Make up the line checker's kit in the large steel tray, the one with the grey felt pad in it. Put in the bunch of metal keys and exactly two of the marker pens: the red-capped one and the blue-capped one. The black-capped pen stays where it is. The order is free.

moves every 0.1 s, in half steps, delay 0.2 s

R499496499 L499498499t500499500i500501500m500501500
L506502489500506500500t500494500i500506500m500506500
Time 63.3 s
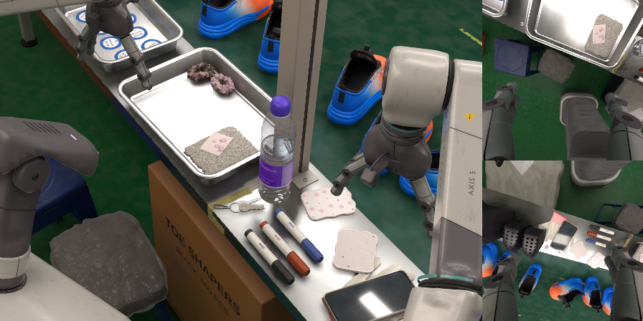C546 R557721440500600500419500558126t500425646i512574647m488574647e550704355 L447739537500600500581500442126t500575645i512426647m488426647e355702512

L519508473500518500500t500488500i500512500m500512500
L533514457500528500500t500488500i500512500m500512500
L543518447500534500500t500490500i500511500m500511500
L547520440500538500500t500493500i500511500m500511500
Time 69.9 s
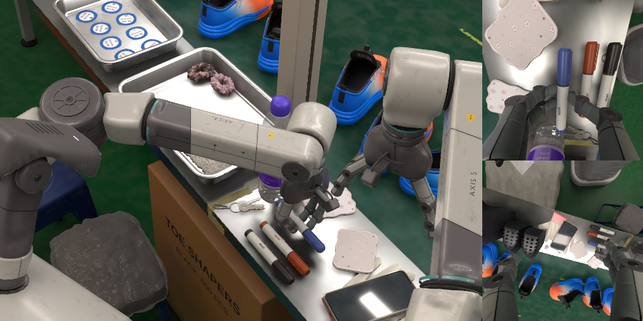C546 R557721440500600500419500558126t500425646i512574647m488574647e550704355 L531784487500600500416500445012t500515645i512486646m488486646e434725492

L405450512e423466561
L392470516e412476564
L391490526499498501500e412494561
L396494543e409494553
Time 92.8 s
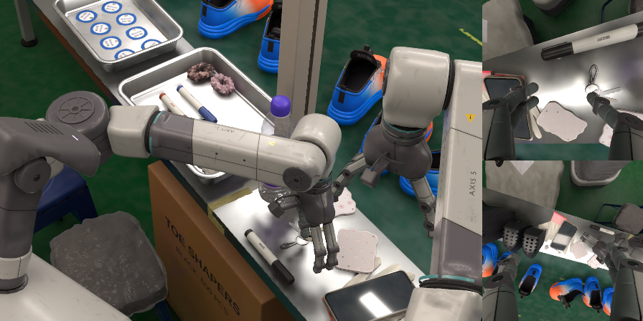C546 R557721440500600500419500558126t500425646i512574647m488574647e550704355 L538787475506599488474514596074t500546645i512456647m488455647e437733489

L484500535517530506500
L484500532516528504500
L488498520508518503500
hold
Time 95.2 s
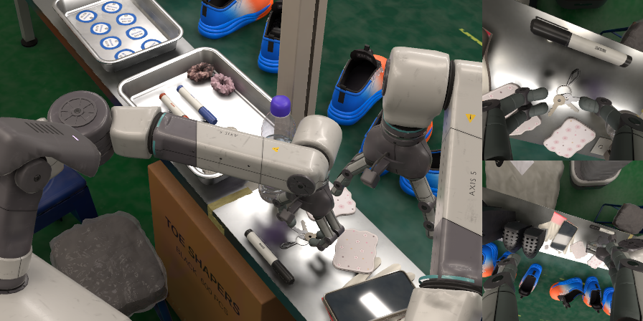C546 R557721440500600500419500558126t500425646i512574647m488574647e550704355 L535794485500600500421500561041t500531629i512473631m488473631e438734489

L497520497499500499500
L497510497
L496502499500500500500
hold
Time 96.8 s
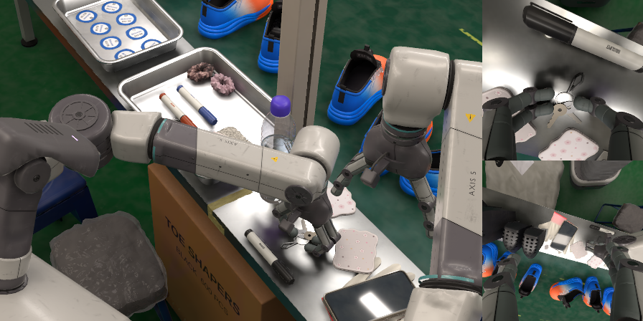C546 R557721440500600500419500558126t500425646i512574647m488574647e550704356 L535799485500600500421500561025t500524629i512483630m488481630e438735489

Li500504501
Li500504501
Li500504501
Li500505501
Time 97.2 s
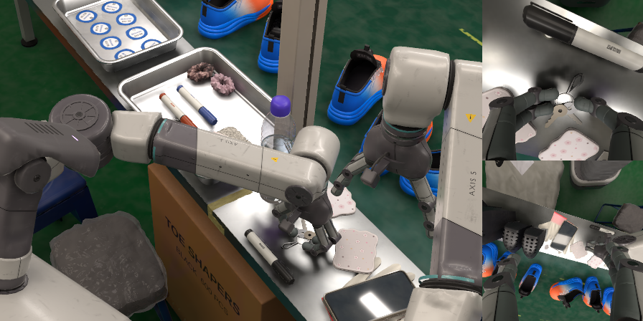C546 R557721440500600500419500558126t500425646i512574647m488574647e550704356 L535799485500600500421500561023t500524629i512488630m488480630e438735489

Lt500497500i500499500
Lt500495499i500500499m500502499
Lt500494499i500500499
Li500502499m500503499
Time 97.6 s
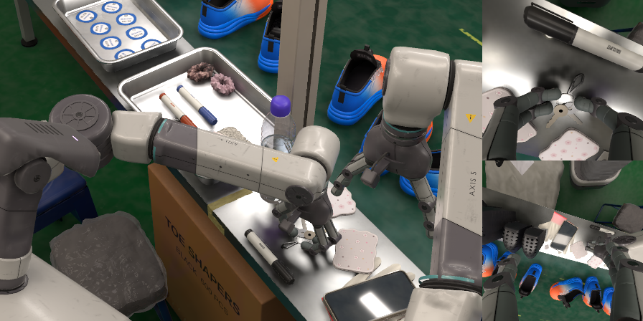C546 R557721440500600500419500558126t500425646i512574647m488574647e550704356 L535799485500600500421500561021t500523629i512489630m488480630e438735489

Li500503499m500503500
hold
hold
hold
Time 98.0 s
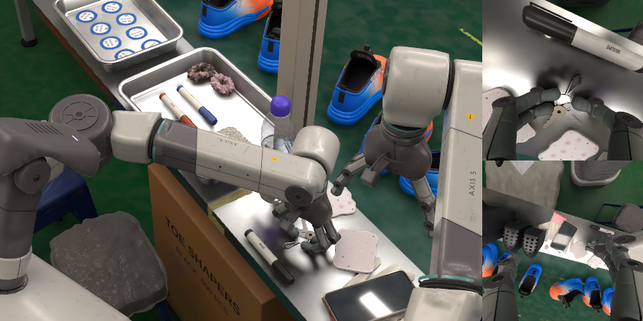C546 R557721440500600500419500558126t500425646i512574647m488574647e550704356 L535799485500600500421500561019t500521629i512490630m488481630e438735489

L497492500
L497484500
L497474500t500497499i500503499m500503499
L496468499t500498500i500501501m500501500
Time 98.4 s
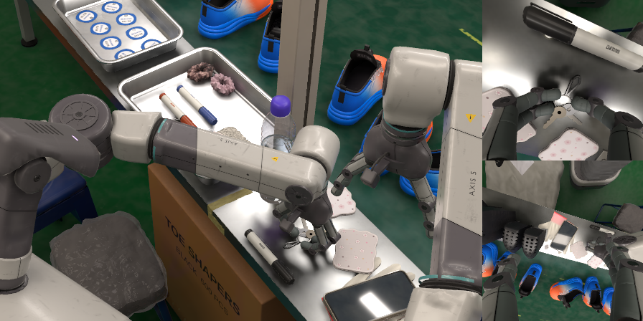C546 R557721440500600500419500558126t500425646i512574647m488574647e550704356 L535798485500600500421500561016t500519629i512491629m488482630e438735489

L496462499
L496464499m500502500
L496476499t500498499i500501499
Li500502499m500503499
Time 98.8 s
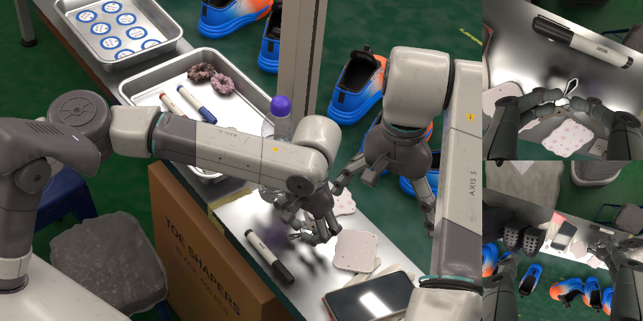C546 R557721440500600500419500558126t500425646i512574647m488574647e550704356 L535791485500600500421500561015t500519629i512492630m488482630e438732489

hold
Li500501501
Lt500498500m500503499
hold
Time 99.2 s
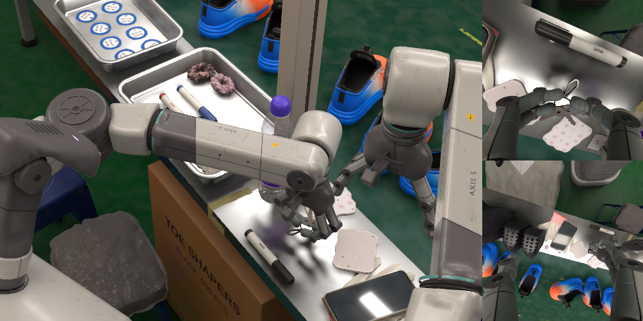C546 R557721440500600500419500558126t500425646i512574647m488574647e550704356 L535790485500600500421500561013t500518629i512493630m488483631e438732489

hold
Lt500497499i500501500m500504499
Lt500497498m500504498
Lt500496498m500505498
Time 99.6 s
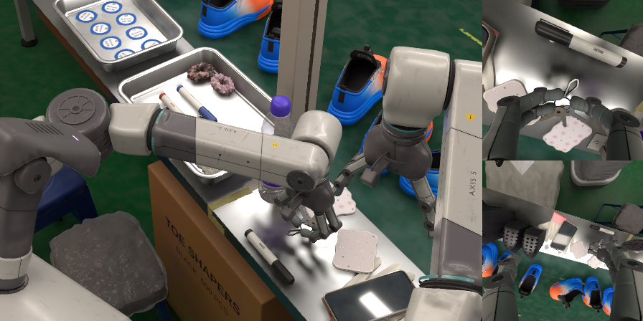C546 R557721440500600500419500558126t500425646i512574647m488574647e550704356 L535790485500600500421500561013t500518630i512494630m488483631e438732488

Li500501500
hold
hold
hold
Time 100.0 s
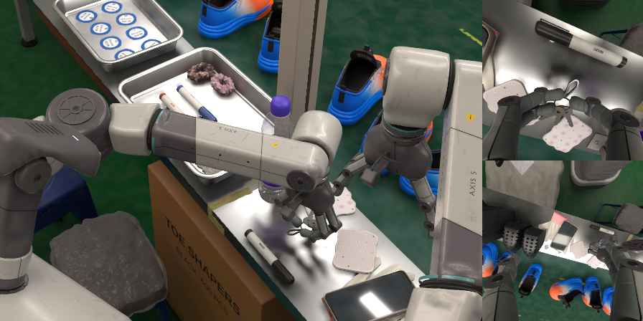C546 R557721440500600500419500558126t500425646i512574647m488574647e550704356 L535790485500600500421500561012t500517629i512494630m488483631e438732488

hold
hold
hold
hold
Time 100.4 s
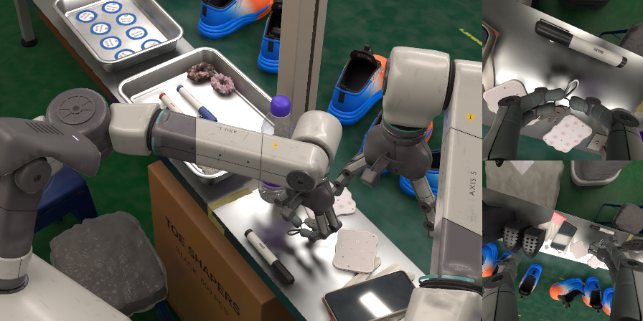C546 R557721440500600500419500558126t500425646i512574647m488574647e550704356 L535790485500600500421500561012t500517629i512494630m488483631e438732488

hold
hold
hold
hold
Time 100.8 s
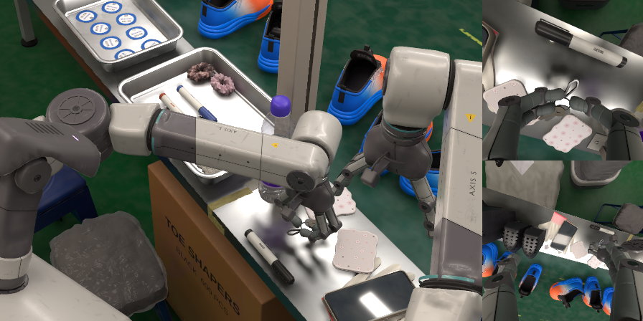C546 R557721440500600500419500558126t500425646i512574647m488574647e550704356 L535790485500600500421500561012t500517629i512494630m488483631e438732488

hold
hold
hold
Li500500501m500506497
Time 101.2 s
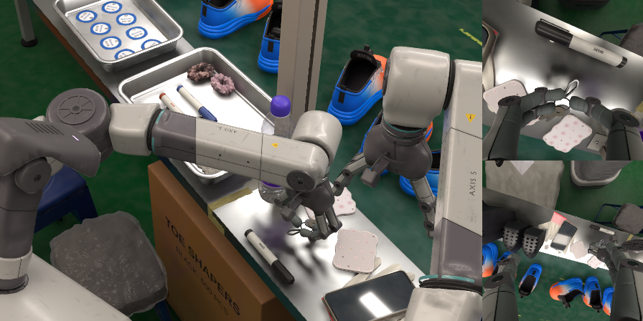C546 R557721440500600500419500558126t500425646i512574647m488574647e550704356 L535790485500600500421500561012t500517629i512494630m488483631e438732488

hold
hold
hold
hold
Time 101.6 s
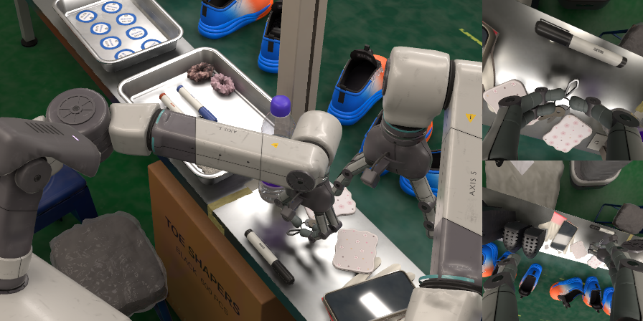C546 R557721440500600500419500558126t500425646i512574647m488574647e550704356 L535790485500600500421500561012t500517629i512495630m488483631e438732488

hold
hold
hold
hold
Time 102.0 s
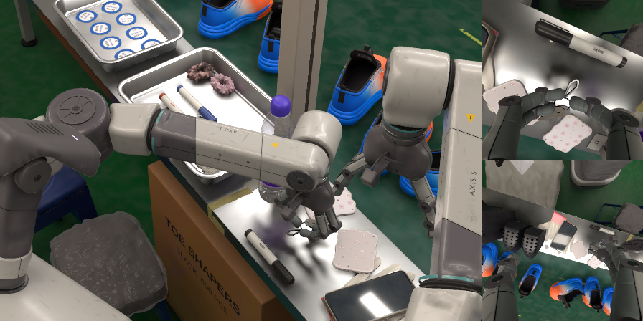C546 R557721440500600500419500558126t500425646i512574647m488574647e550704356 L535790485500600500421500561012t500517629i512495630m488483631e438732488

hold
hold
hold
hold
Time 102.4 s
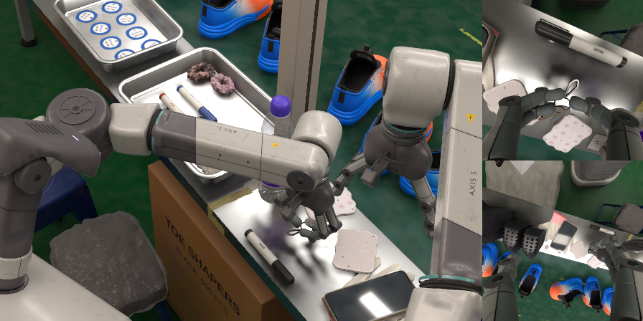C546 R557721440500600500419500558126t500425646i512574647m488574647e550704356 L535790485500600500421500561012t500517629i512495630m488483631e438732488

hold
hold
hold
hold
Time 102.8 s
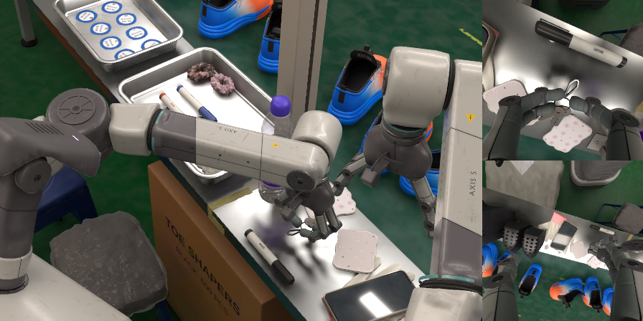C546 R557721440500600500419500558126t500425646i512574647m488574647e550704356 L535790485500600500421500561012t500517629i512495630m488483631e438732488

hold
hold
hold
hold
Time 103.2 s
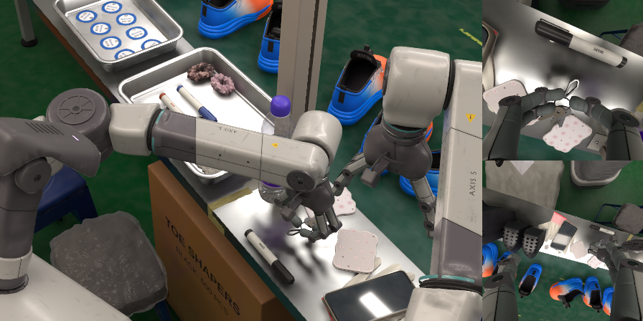C546 R557721440500600500419500558126t500425646i512574647m488574647e550704356 L535790485500600500421500561012t500517629i512495630m488483631e438732488

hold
L490480498
L482464498
L469450500e483474517
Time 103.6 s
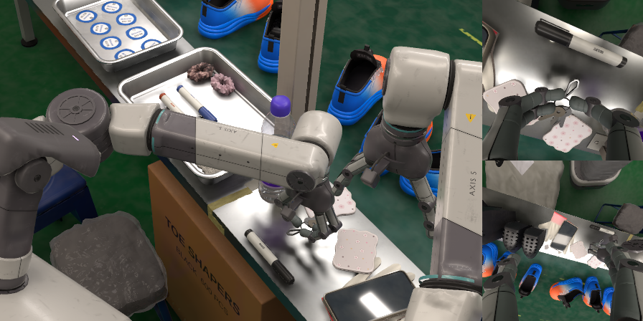C546 R557721440500600500419500558126t500425646i512574647m488574647e550704356 L534790485500600500421500561012t500517629i512495630m488483631e437731489

L455450502e471470528
L438454511e451474545
L421462516e439482557
L412474524t500497499i500499501e431488559
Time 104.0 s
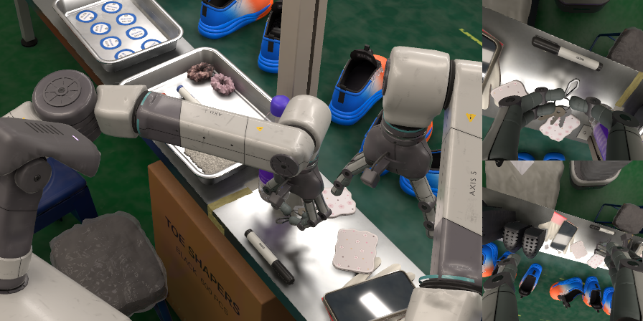C546 R557721439500600500419500558126t500425646i512574647m488574647e550704356 L526780485500600500421500561012t500517629i512495630m488483631e429724496

L412486530t500496499m500507496e427494554
L413490540e426498550
L420492547t500496498e432502542
L430492560e436504535
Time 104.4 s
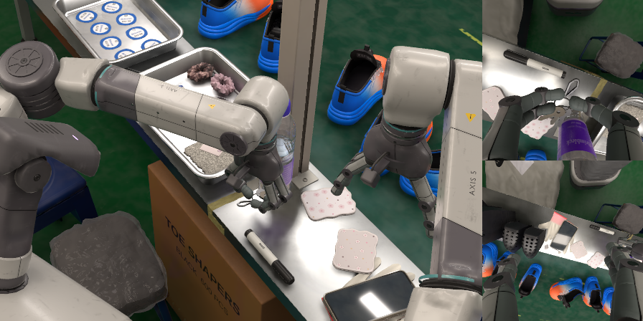C546 R557721440500600500419500558126t500425646i512574647m488574647e550704355 L506777493500600500421500561012t500517630i512495631m488483631e412722509

L436492571m500506496e442506529
L450494577t500497499m500506497e456508521
L461494583500496500500e464508515
L472496589500484500500
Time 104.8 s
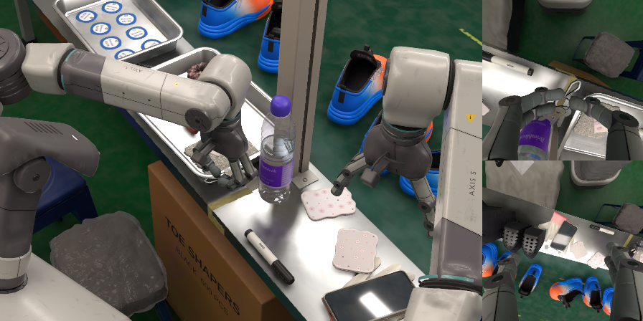C546 R557721440500600500419500558126t500425646i512574647m488574647e550704355 L495776506500600500421500561012t500517630i512495631m488483631e398722516

L485496590501474501500t500497498
L499498591501470501500
L510500591500468500500
L519510588500468500500e540510486
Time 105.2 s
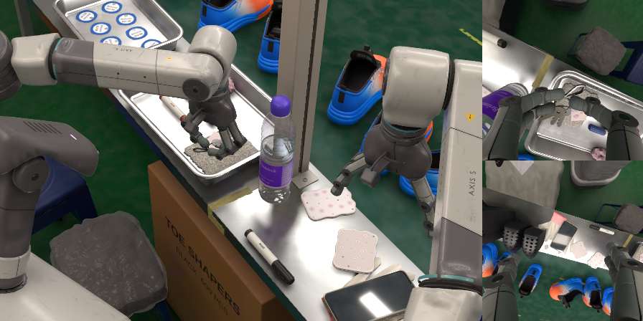C546 R557721440500600500419500558126t500425646i512574647m488574647e550704355 L492776525500600500412500548012t500517630i512495631m488483631e395724517

L522524579500470500500
L519544562501470499500m500507496
L512562544503472500500t500496498
L504562521503482500500i500501500
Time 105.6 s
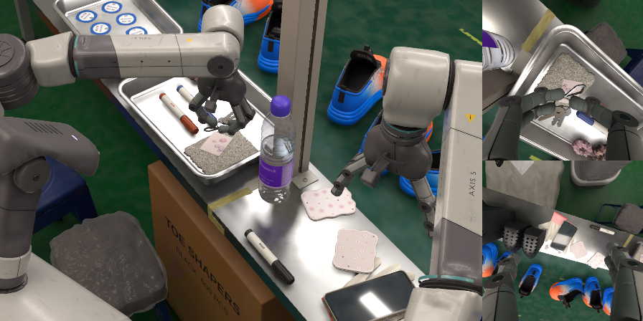C546 R557721440500600500419500558126t500425646i512574647m488574647e550704355 L497783543499600499403500524012t500517630i512495631m488483631e403727515

L500558508501492499500i500499500m500506496
L497542500t500497499m500506497
L496532499e509514497
L497516497i500499501
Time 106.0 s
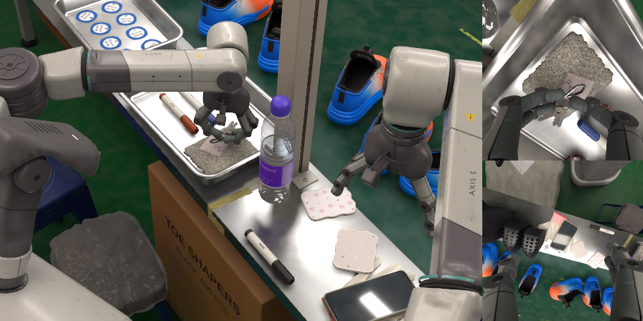C546 R557721440500600500419500558126t500425646i512574647m488574647e550704355 L497794546499600500402500518012t500517630i512495630m488483631e405733515

Lt500498499i500501500m500505498
Li500501499
hold
hold
